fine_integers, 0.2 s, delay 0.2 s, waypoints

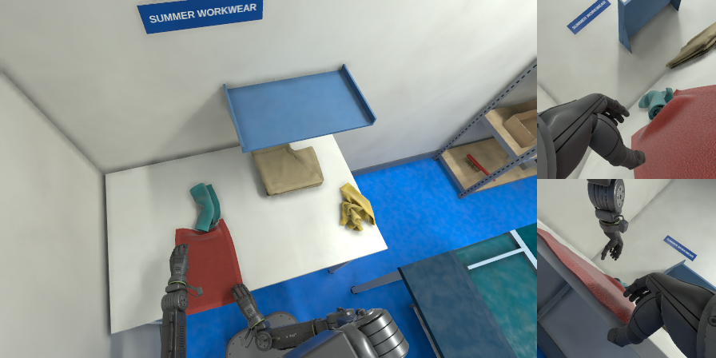R 344 28 3, 70 8 -71, 70 8 71, 55, tips 13 6 104, 18 73 105, 4 73 105, -10 73 102, -23 75 92. L 561 146 78, 52 -21 -83, -77 31 -56, 58, tips 12 -5 104, 18 -76 106, 3 -74 106, -10 -73 102, -23 -75 92. Base. Camera 219 26 1214, 39 -26 -88, -46 -89 6
34399,2805,315,16721,18696,7713,5460,1271,564,10423,1796,7266,10550,357,7302,10499,-1048,7327,10210,-2347,7476,9164,56085,14577,7822,-15195,22598,-6860,5761,1173,-473,10386,1825,-7607,10646,292,-7381,10590,-1042,-7307,10221,-2330,-7474,9182,0,0,0

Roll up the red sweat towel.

34494,2778,218,16652,18778,7742,5583,1276,559,10423,1792,7342,10569,324,7395,10526,-1091,7327,10252,-2339,7483,9160,47600,15578,7822,-14565,22242,-7867,5466,1211,-575,10462,1762,-7291,10589,292,-7270,10490,-1038,-7313,10217,-2250,-7432,9197,-15,5,3
